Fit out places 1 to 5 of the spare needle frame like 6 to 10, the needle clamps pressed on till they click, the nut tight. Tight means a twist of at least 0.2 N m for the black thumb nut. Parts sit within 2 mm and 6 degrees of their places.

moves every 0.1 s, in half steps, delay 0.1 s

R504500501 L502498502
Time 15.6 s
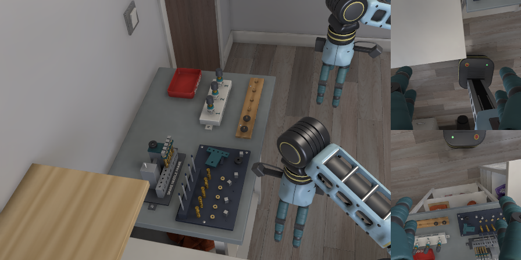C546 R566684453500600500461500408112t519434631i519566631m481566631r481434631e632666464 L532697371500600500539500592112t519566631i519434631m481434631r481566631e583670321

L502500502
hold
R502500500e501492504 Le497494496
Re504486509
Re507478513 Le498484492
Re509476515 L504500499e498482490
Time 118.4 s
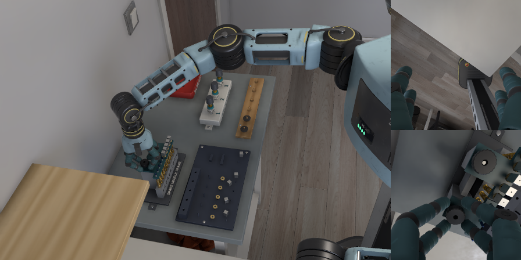C546 R436741446501600500595499530014t518485631i519515631m481515631r481485631e503670480 L528697314500600500464500593112t519566631i519434631m481434631r481566631e602626299

R504498501498366500500
R502498502498366500500
R502500502498366500500
R502500502500368502500
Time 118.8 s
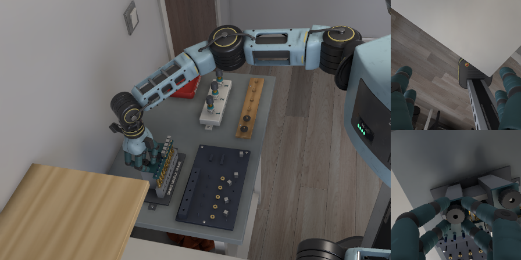C546 R436741446501600500542500591014t518485631i519515631m481515631r481485631e503670480 L528697314500600500464500593112t519566631i519434631m481434631r481566631e602626299

R502498500500368502500
R502498500500368500500
R502498502500368500500
R504498501500366500500
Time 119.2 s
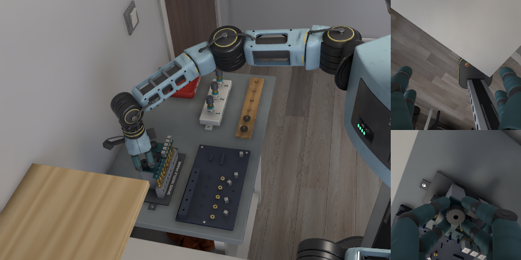C546 R436741446500600500461500592014t518485631i519515631m481515631r481485631e504671480 L528697314500600500464500593112t519566631i519434631m481434631r481566631e602626299

R504498501500366500500
R504498501500366500500e497496495
R502498502500368500500
R502498500500368500500
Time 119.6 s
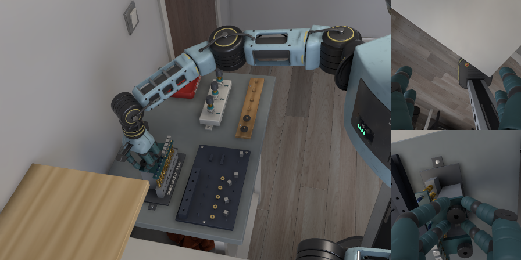C546 R436741446500600501406500533014t518485631i519515631m481515631r481485631e504671481 L528697314500600500464500593112t519566631i519434631m481434631r481566631e602626299

R502498500500376500500
R502498500500414500500
R504498501500456500500
hold
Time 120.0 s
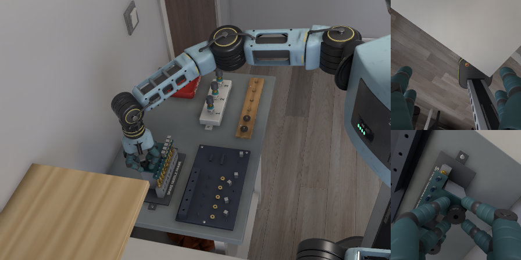C546 R436741446500600500405500468014t518485631i519515631m481515631r481485631e504671481 L528697314500600500464500593112t519566631i519434631m481434631r481566631e602626299

hold
hold
R502500500
hold
R502498500500502500500t500505500i500495500m500495500r500505500
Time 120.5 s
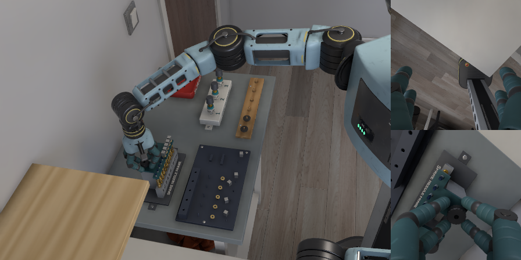C546 R436741446500600500406500465014t518485631i519515631m481515631r481485631e504671481 L528697314500600500464500593112t519566631i519434631m481434631r481566631e602626299

R502498502500506500500
R502498502500508500500t500505500m500495500r500505500
R504498501500508500500t500505500i500495500m500495500r500505500
R504498499500512500500t500505500i500495500m500495500r500505500
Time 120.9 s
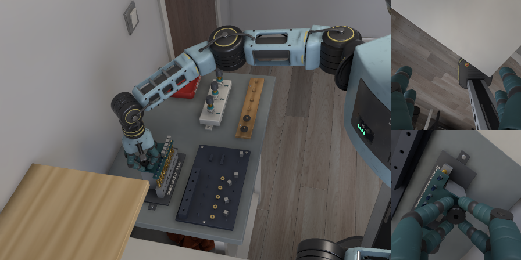C546 R436741446500600500405500468004t518490631i519511631m481510631r481490631e504671481 L528697314500600500464500593112t519566631i519434631m481434631r481566631e602626299

R502498500500518500500t500505500i500495500m500495500r500505500
R502498502500544500500t500502499i500498499m500498499r500502499
R502500502500580500500t500512495i500483492m500483492r500517492
R502500502500610500500t500521488i500470481m500470481r500530481
